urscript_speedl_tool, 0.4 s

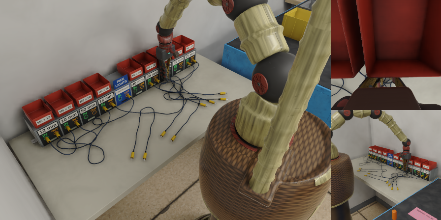R -9 830 1182, 1 100 -1, 72 0 69, 11. Base. Camera 883, -1 68 74, 100 2 0

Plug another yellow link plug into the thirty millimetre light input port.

speedl(in_tool([-0.014, -0.001, 0.007, 0.00, -0.03, 0.00]), a=5)
rq_move(205)
set_base([0.001, 0.000, 0.001])
